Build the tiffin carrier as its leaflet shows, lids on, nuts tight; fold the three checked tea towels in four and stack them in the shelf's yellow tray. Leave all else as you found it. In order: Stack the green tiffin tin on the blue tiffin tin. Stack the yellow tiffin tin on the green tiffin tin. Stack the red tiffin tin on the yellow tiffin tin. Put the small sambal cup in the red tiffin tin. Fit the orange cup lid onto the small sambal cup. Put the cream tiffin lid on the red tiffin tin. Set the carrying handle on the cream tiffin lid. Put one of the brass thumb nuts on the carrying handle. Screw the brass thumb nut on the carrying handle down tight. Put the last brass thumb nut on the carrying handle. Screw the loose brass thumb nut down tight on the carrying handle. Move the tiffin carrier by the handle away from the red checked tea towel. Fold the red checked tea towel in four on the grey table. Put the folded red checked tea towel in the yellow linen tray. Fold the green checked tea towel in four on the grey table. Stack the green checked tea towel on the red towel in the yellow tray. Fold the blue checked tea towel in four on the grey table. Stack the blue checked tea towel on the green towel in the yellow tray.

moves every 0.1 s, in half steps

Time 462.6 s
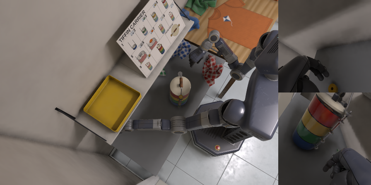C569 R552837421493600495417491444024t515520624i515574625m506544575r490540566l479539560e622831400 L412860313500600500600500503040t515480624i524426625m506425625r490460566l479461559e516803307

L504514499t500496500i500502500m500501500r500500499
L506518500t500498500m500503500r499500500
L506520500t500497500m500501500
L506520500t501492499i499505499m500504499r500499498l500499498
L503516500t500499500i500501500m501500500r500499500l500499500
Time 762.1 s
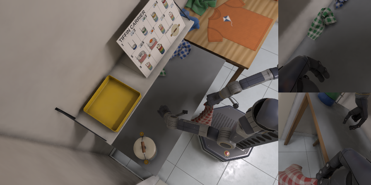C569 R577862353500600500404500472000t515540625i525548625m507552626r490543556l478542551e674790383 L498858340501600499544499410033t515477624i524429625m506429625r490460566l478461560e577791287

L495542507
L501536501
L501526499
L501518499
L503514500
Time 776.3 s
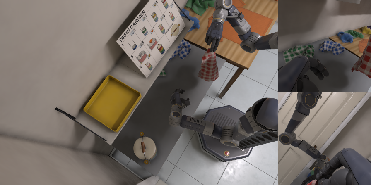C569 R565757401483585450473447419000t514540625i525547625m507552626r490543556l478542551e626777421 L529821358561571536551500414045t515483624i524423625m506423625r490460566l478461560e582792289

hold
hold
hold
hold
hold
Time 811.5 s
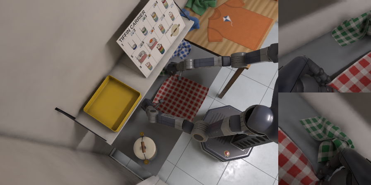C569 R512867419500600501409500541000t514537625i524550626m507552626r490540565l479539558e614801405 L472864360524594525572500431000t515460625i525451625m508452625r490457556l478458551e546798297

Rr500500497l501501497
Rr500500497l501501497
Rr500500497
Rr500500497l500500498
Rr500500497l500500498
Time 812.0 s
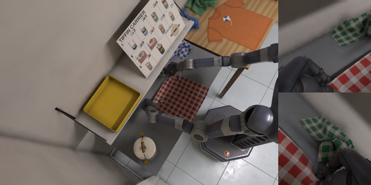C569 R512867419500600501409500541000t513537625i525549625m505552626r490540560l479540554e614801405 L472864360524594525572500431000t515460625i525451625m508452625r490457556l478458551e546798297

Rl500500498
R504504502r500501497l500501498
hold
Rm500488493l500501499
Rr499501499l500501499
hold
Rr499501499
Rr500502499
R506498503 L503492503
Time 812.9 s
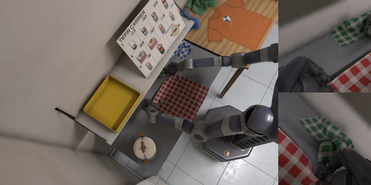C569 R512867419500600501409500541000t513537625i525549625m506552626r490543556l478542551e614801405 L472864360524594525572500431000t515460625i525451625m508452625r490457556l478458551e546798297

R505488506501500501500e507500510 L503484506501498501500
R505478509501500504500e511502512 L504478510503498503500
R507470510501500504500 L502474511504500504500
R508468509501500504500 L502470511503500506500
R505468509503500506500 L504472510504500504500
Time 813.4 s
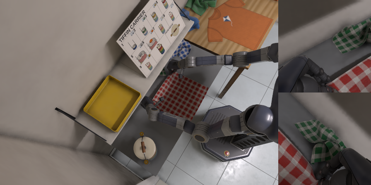C569 R513861422497600502409496541000t513539625i525548625m506552626r490543556l478542551e617802407 L472858364521594527573504431000t515460625i525451625m508452625r490457556l478458551e548800296

R505468512 L504472513
R505470512503500503500 L502472511504500504500
R507468510501500504500 L505470509505500506500e505502490
R508468509501500504500 L513468502505500506500
R514466504503500506500 L520466495507500507500
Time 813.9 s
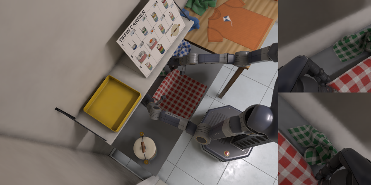C569 R514853424493600504409492541000t513539625i525548625m506552626r490543556l478542551e620803408 L474850366517593531572510431000t515460625i525451625m508452625r490457556l478458551e550801294

R523466496505500509500 L529468487508500509500
R527466489505500512500 L532468482508500509500
R532468482505500512500 L534470478508500509500
R537470478505500512500 L534474478510500508500
R538472476505498512500 L537478478510500508500
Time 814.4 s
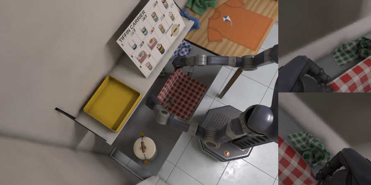C569 R522844420482598509411480540000t513539625i525548625m506552626r490543556l478542551e631809404 L482843360509592539571522433000t515460625i525451625m508452625r490457556l478458551e563808289

R540476475505500512500 L540480475508500509500
R543480472505500512500 L541484474508500509500
R547486471505500512500 L543492472508502509500
R548492470505500512500 L544498471507502507500
R548498470505500512500 L545498473507500507500
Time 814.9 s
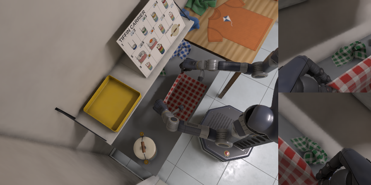C569 R533840412471595513414468539000t513539625i525548625m506552626r490543556l478542551e646815393 L493840353501589546569532435000t515460625i525451625m508452625r490457556l478458551e579814289

R548502470505500512500 L545500473508500506500
R548504470504500510500 L544502471508500506500
R550504469505500509500 L544502471507500507500
R543502472505500509500 L540502475505500506500
R534502478504500507500 L531502480504502504500
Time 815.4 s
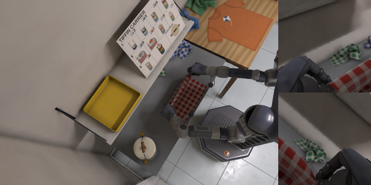C569 R545840404463591518417459537000t513539625i525548625m506552626r490543556l478542551e662815379 L504840346496586551566541437000t516460625i525451625m508453625r490457556l478458551e596816295

R522502486 L518500490
L507500496501500501500
R503500500 L501500499
hold
hold
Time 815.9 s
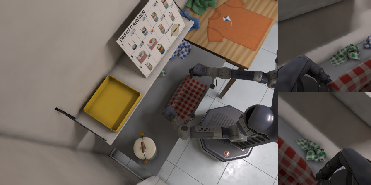C569 R546841403462591518417458537000t513539625i525548625m506552626r490543556l478542551e665814376 L505841345495585552566542438000t516460625i525450625m508453625r490457556l478458551e599815296

hold
R501498499
L503498500
hold
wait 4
Re501500507
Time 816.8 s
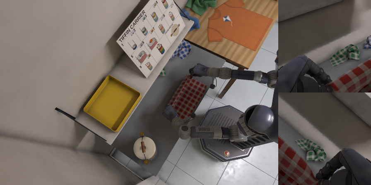C569 R546841403462591518417458537000t513539625i525548625m506552626r490543556l478542551e665814376 L505841345495585552566542438000t516460625i525450625m508453625r490457556l478458551e599815296

hold
Re502502511
R504500499500500503500 L506500497
R512504492501500504500 L513504491501500501500
R523512487503500506500e529492493 L523510484504500504500
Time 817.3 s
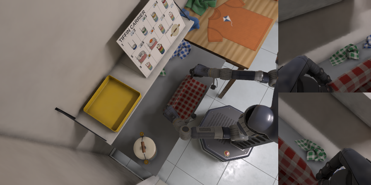C569 R548841402461590519418456537000t513539625i525548625m506552626r490543556l478542551e667814377 L507841344494585553565543438000t516460625i525450625m508453625r490457556l478458551e600815297

R532516482504500507500 L532514479507500507500
R536520481504500510500 L538518476507500507500
R538522479504500510500 L538520476507500507500
R537524478505500509500 L537520478507500507500
R534522481505500509500 L534522478505502506500
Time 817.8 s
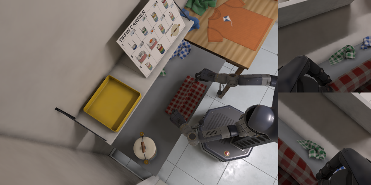C569 R557847397453585522422448535000t513539625i525548625m506552626r490543556l478542551e678810371 L516847338488581558562552441000t516460625i525450625m508453625r490457556l478458551e610814303

R529524482504500507500 L534522478505502506500
R528524480504500507500 L531522480507500505500e513494523
R528524483503498506500 L529522482506500503500
R525524486503498506500 L526522484504500504500
R522524486503500506500 L525524486504500504500
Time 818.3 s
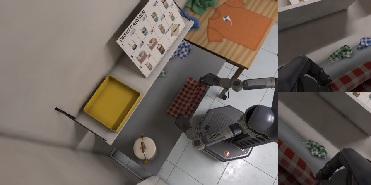C569 R564854392448582524425443533000t513539625i525548625m506552626r490543556l478542551e685806366 L523853333484577562560557444000t516460625i525450625m508453625r490457556l478458551e614812309

R522522486501500507500 L522524486503500503500
R521522487501500504500 L522524486503502503500
R521522487501500504500 L522524486503502503500
R519520488501500504500 L519522485503500503500
R516520491 L515520489503500503500
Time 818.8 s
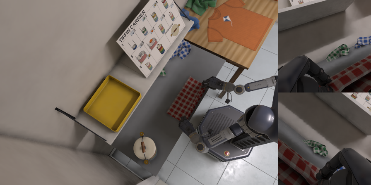C569 R569860388444579525428439532000t513539625i525548625m506552626r490543556l478542551e688806374 L529860330482575564558561445000t516460625i525450625m508453625r490457556l478458551e614812310

R513520494501502501500 L512520492
R509518495 L510518493
R507516496 L509516495
R506514497 L506516495
R504512496 L504512496
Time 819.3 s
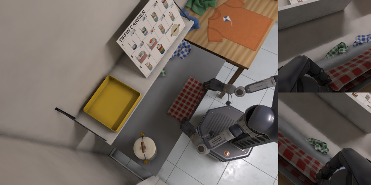C569 R571864387444579526428438532000t513539625i525548625m506552626r490543556l478542551e688807377 L531864328482574565557561445000t516460625i525450625m508453625r490457556l478458551e613812310

R504506499 L504506499
R503502500
hold
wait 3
R500500500 L499500499
hold
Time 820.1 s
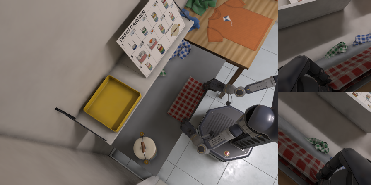C569 R571865387444579526428438532000t513539625i525548625m506552626r490543556l478542551e688807377 L531865328482574564557561445000t516460625i525450625m508453625r490457556l478458551e613812310

L500500500
hold
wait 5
R493490504499500499500 L494490503499500499500
R485478508499500496500e498498480 L488478508497500497500
R481470512499500496500e497498470 L484468512497500497500
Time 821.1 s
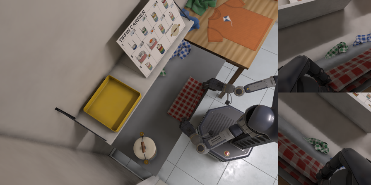C569 R569863388445580525427440533000t513539625i525548625m506552626r490543556l478542551e687807375 L530863329483575564558560445000t516460625i525450625m508453625r490457556l478458551e613812310

R479466516497500494500 L479464513496500496500
R475464517496500493500 L477462516495500494500
R475464517497500494500 L475464514495500494500
R475468517497500494500 L474466516496500496500
R474470518499498493500 L475470517496498496500
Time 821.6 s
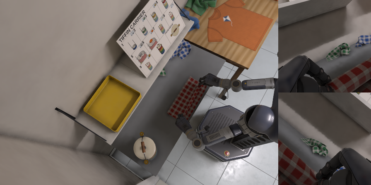C569 R562854393450584523424445535000t513539625i525548625m506552626r490543556l478542551e683806364 L523854333487579560561554442000t516460625i525450625m508453625r490457556l478458551e613812308

R472470520499498493500 L475474517496498496500
R472474520499500496500 L472476517496500496500
R474480518497500494500 L472478517496500496500
R475482520497500494500 L474480518496500496500
R478484514497500494500 L481486515497500497500
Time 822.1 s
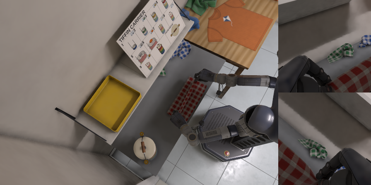C569 R554848398455587521421450536000t513539625i525548625m506552626r490543556l478542551e676810369 L516848338491582557563549440000t516460625i525450625m508453625r490457556l478458551e609814303

R485490511497500494500 L488494508496500498500
R501504499499500499500 L503506497
R518518490501500501500 L519518488501500501500
R526526484503500503500 L526524484
R528526483 L526526484503500503500
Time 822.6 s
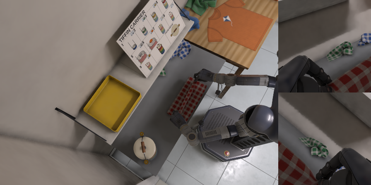C569 R555850397456587521420452536000t513539625i525548625m506552626r490543556l478542551e676810368 L517850337491582556564548439000t516460625i525450625m508453625r490457556l478458551e610813304

R525526486500500503500 L523526484503500503500
R522526488500500503500 L522524486
R519526488501500504500 L518524487501500501500
R516524488 L516522488
R516524488 L516522491501500501500
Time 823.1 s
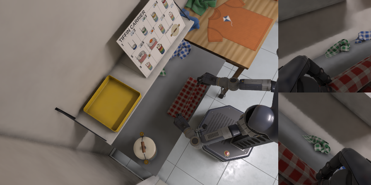C569 R560857394454586521422449536000t513539625i525548625m506552626r490543556l478542551e678807358 L522857334489581557563550440000t516460625i525450625m508453625r490457556l478458551e613813306

R516522491501500501500e512500511 L515520492503500503500e499498511
R515522492e514502522 L515520492
R513520494501500501500e513504532 L513520494501500501500
R512518492e511504530 L512520492
R510518493500500503500e509504525 L509516492501500501500
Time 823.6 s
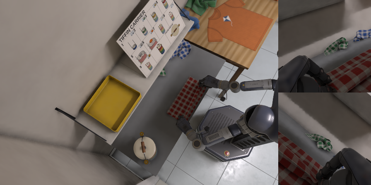C569 R564863392453585522422448535000t513539625i525548625m506552626r490543556l478542551e682807365 L525863332488580559562552441000t516460625i525450625m508453625r490457556l478458551e613812308

R507510496e505502514 L506508495
R504502499501500501500e501500504
L501500499
hold
R500498500 L500498500
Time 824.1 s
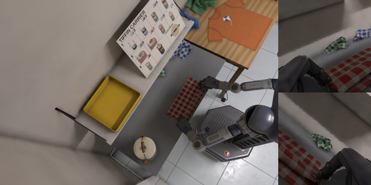C569 R565865391452585522423447535000t513539625i525548625m506552626r490543556l478542551e682807367 L526865331487580559562553442000t516460625i525450625m508453625r490457556l478458551e612812308

R494490505500498497500 L493490504499500499500
R487482512499498496500 L487482509497500497500
R484480512499498496500 L484478512497500497500
R485482511499496496500e481498466 L482480510497500497500
R485480511 L485480511
